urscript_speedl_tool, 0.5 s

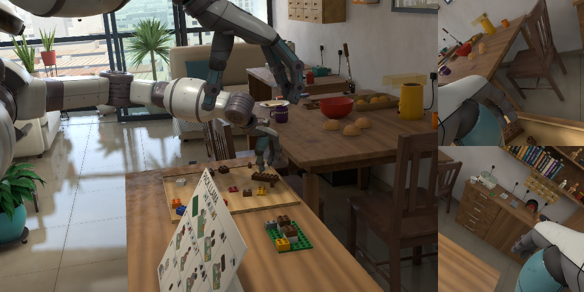R 39 177 827, 0 100 0, 98 0 21, 119, tips 21 -14 152, 30 130 154, 6 130 155. L 124 590 1621, -1 100 -1, -60 -1 -80, 46, tips 21 -25 153, 34 -91 154, 9 -91 154. Base. Camera 684, -2 30 95, 100 7 0

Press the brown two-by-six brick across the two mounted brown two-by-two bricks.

speedl(in_tool([0.000, 0.000, 0.000, 0.00, 0.00, 0.00]), a=5) # right
rq_move(0) # right
set_thumb([0.000, 0.000, 0.000]) # right
set_index([0.000, 0.000, 0.000]) # right
set_middle([0.000, 0.000, 0.000]) # right
speedl(in_tool([-0.074, -0.087, 0.056, 0.01, 0.00, -0.14]), a=5) # left
rq_move(155) # left
set_thumb([0.000, 0.000, 0.000]) # left
set_index([0.000, 0.000, 0.000]) # left
set_middle([0.000, 0.000, 0.000]) # left
set_base([0.000, 0.000, 0.000])
